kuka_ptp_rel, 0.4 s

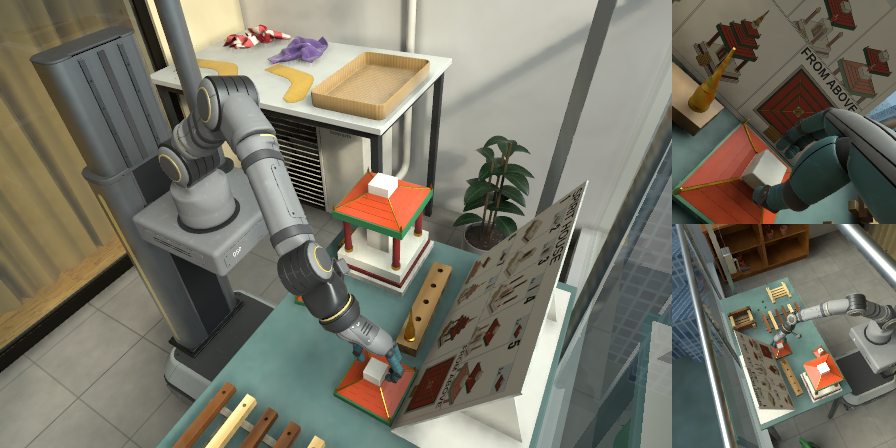R joints 4 42 -25 86 60 31 -65, 596 -162 65, 0 0 -100, 100 0 0, 43, tips 13 11 105, 18 67 105, 4 67 105. Torso joints 465. Camera 784 -498 708, -44 62 -66, 85 52 -8

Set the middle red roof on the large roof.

PTP_REL {A1 0.87, A2 0.87, A3 1.24, A4 0.14, A5 1.07, A6 -1.08, A7 -1.53}
GRIP(27.1)
SET_thumb({thumb_x 0.1, thumb_y 6.4, thumb_z 0.1})
SET_index({index_x 0.0, index_y -7.1, index_z 0.0})
SET_middle({middle_x 0.0, middle_y -6.1, middle_z 0.0})
